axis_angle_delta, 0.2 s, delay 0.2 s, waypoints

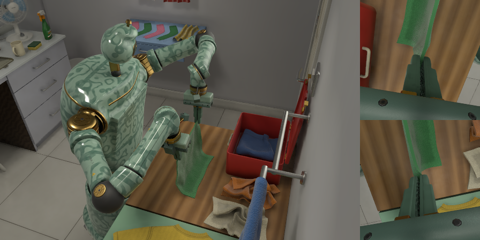R 429 -162 204, 5 24 -97, 100 -3 4, 2. L 437 60 206, 4 -18 -98, -100 1 -4, 3. Base. Camera 752 -948 1026, -29 74 -61, 94 34 -4

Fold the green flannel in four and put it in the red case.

right position: -3.7 0.2 -2.8; rotation: -0.04 1.00 0.05 5.2; gripper: 0.2
left position: -3.7 0.2 -2.9; rotation: 0.09 1.00 0.00 4.6; gripper: 0.1
base: 0.0 0.0 0.0
